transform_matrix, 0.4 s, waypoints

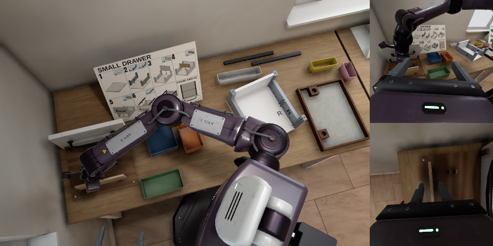R 585 103 96, 25 23 -94, 67 -74 0, 38. L 337 182 313, 35 -90 -27, -93 -36 0, 110. Base. Camera 187 72 1261, 15 -29 -94, -89 -46 1
right matrix: 0.700 0.669 0.251 0.585 0.629 -0.743 0.227 0.103 0.338 -0.001 -0.941 0.096; gripper: 0.038
left matrix: 0.097 -0.932 0.350 0.337 -0.250 -0.363 -0.898 0.182 0.963 0.000 -0.268 0.313; gripper: 0.110
base: 0.000 0.000 0.000

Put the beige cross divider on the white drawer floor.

right matrix: 0.700 0.669 0.249 0.586 0.629 -0.743 0.227 0.104 0.337 -0.002 -0.942 0.051
left matrix: 0.097 -0.932 0.350 0.337 -0.251 -0.363 -0.897 0.183 0.963 -0.001 -0.269 0.313
